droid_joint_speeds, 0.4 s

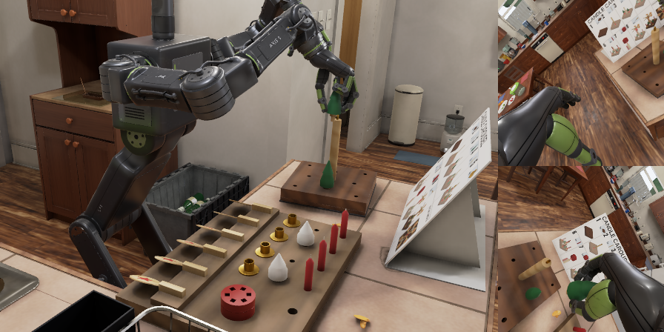R joints 94 22 -65 94 64 -93 33, 536 -41 264, 9 -17 -98, 87 49 0, 28, tips 14 24 125, 24 67 126, 6 67 125, -10 42 56, -22 42 51. L joints 120 83 -71 125 96 -101 42, 340 341 321, 0 0 -100, -100 0 0, 96, tips 15 12 123, 21 -106 124, 4 -106 125, -13 -107 122, -28 -104 102. Torso joints 459. Base. Camera 813 -1186 563, -37 85 -37, 91 41 3

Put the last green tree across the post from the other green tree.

[0.18, -0.54, -0.04, -0.40, -0.08, -0.10, 0.18, 0.86, 0.003, 0.000, 0.000, 0.000, 0.000, 0.000, 0.000, 0.000, 0.000, -0.001, 0.003, -0.003, 0.000, 0.000, 0.000, 0.00, -0.01, 0.00, 0.00, 0.00, 0.00, 0.01, 0.00, 0.000, 0.000, 0.000, 0.000, 0.000, 0.000, 0.000, 0.000, 0.000, 0.000, 0.000, 0.000, 0.000, 0.000, 0.000, 0.000, 0.000, 0.000, 0.000]
